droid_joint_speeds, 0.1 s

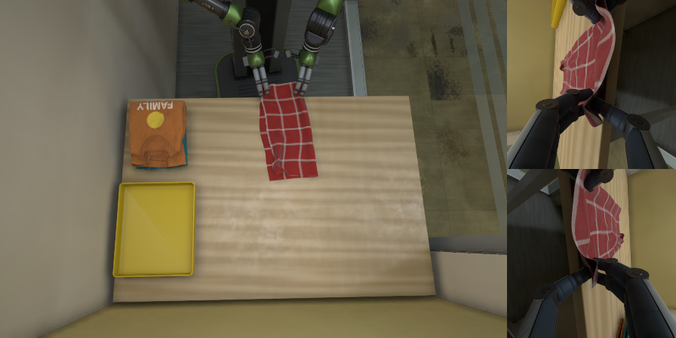R joints -65 -28 93 -20 -51 74, 304 -53 26, 87 11 -48, 48 -7 87, 0, tips 0 -5 141, 12 8 144, -12 7 144. L joints -37 -32 95 0 -40 18, 323 72 29, 80 -36 -47, -48 7 -87, 0, tips 0 6 142, 12 -6 144, -12 -6 144. Torso joints 758. Base. Camera 820 -185 1093, -22 5 -97, 16 99 1

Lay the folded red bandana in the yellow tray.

[0.40, -0.07, 0.27, 0.17, -0.08, -0.53, 1.00, 0.000, 0.000, 0.000, 0.000, 0.000, 0.000, 0.000, 0.000, 0.000, 0.26, 0.04, 0.27, 0.19, -0.39, -0.37, 1.00, 0.000, 0.000, 0.000, 0.000, 0.000, 0.000, 0.000, 0.000, 0.000, 0.000, 0.000, 0.000, 0.00]
